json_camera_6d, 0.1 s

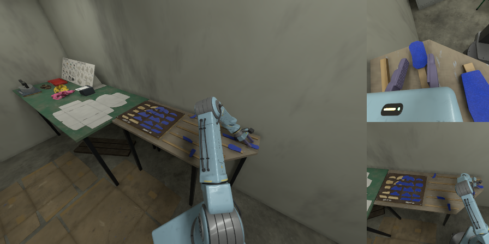R 422 147 781, 65 75 -10, -64 47 -61, 41. Head -26 38. Camera 620, 0 -79 -62
{"arm": {"position": [0.422, 0.147, 0.781], "rotation": [0.409, -0.464, -0.786, -0.639, 0.470, -0.609], "gripper": 0.041}, "head": [-0.455, 0.663]}

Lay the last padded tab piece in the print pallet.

{"arm": {"position": [0.422, 0.147, 0.781], "rotation": [0.409, -0.464, -0.786, -0.639, 0.470, -0.609], "gripper": 0.030}, "head": [-0.455, 0.663]}
